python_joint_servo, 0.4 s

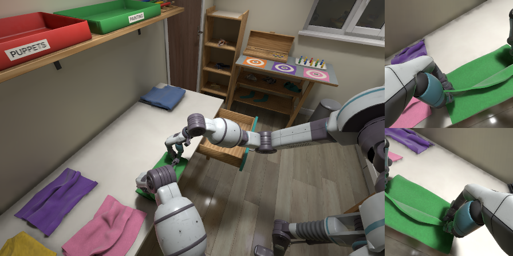R joints 56 17 -30 99 20 -90 36, 764 -66 865, -12 11 -99, 99 0 -12, 0, tips 20 44 154, 31 63 154, 6 63 153. L joints 59 32 -37 100 33 -83 40, 765 148 863, -12 -11 -99, -99 0 12, 2, tips 20 -49 153, 30 -65 156, 6 -79 151. Torso joints 480. Base. Camera 462 468 1649, 27 -68 -68, -91 -40 4
right.servo_j([0.974, 0.298, -0.527, 1.733, 0.354, -1.569, 0.622])
right.gripper.move(0.000)
right.move_thumb(0.020, 0.044, 0.154)
right.move_index(0.031, 0.063, 0.154)
right.move_middle(0.006, 0.063, 0.153)
left.servo_j([1.038, 0.551, -0.646, 1.750, 0.577, -1.441, 0.701])
left.gripper.move(0.002)
left.move_thumb(0.020, -0.049, 0.153)
left.move_index(0.030, -0.065, 0.156)
left.move_middle(0.006, -0.079, 0.151)
torso.move(0.480)
base.move(0.000, 0.000, 0.000)

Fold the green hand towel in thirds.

right.servo_j([1.006, 0.276, -0.525, 1.644, 0.393, -1.598, 0.599])
right.move_thumb(0.026, 0.085, 0.135)
right.move_index(0.028, 0.039, 0.143)
right.move_middle(0.006, 0.052, 0.147)
left.servo_j([1.075, 0.518, -0.657, 1.655, 0.625, -1.483, 0.666])
left.gripper.move(0.000)
left.move_thumb(0.026, -0.086, 0.135)
left.move_index(0.027, -0.036, 0.142)
left.move_middle(0.006, -0.079, 0.150)
